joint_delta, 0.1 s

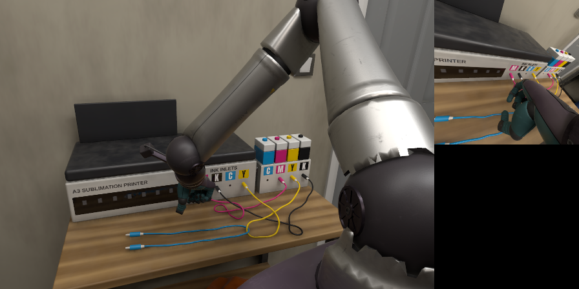R joints 27 56 48 116 67 -58 -32, 539 33 880, 16 14 -98, 66 -75 0, 10, tips 18 29 107, 18 65 108, 6 43 74, -10 40 66, -21 39 59. Torso joints 726. Base. Camera -62 277 1296, 82 -45 -35, -48 -88 2

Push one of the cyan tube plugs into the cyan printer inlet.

R430520514489487491483500t500500500i499500500m500500500r500500500l500500500 B500500500
